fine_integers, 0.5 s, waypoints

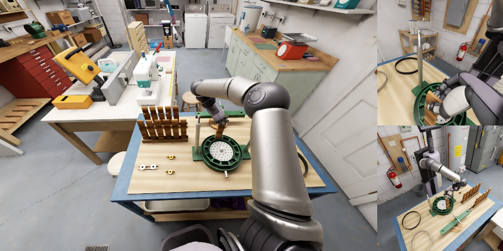R 496 -307 1069, 11 -58 -81, -99 -2 -12, 5, tips 13 19 105, 17 37 97, 4 36 95, -8 34 55. Base. Head -16 47. Camera 128 -23 1500, 65 -18 -73, -27 -96 0
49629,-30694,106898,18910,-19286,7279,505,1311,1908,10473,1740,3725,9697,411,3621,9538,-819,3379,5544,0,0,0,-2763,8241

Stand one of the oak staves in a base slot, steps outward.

49501,-30643,104399,18895,-19297,7275,0,1313,2615,10476,1725,3604,9683,404,3444,9562,-821,3362,5557,0,-2,0,-2763,8241
